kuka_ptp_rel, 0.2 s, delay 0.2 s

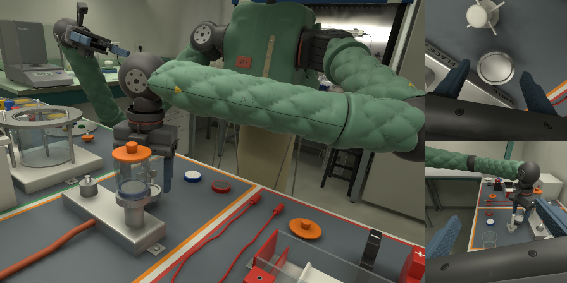R joints 24 28 12 126 -72 85 -42, 607 -259 289, 16 98 -13, 96 -12 26, 110. L joints 76 29 -77 99 78 -97 87, 784 34 51, 0 0 -100, -34 94 0, 74. Torso joints 629. Camera 1156 371 333, -83 -44 -35, -49 87 7

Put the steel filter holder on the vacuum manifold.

L: PTP_REL {A1 -0.21, A2 0.01, A3 -0.10, A4 -0.02, A5 -0.22, A6 0.19, A7 -0.04}
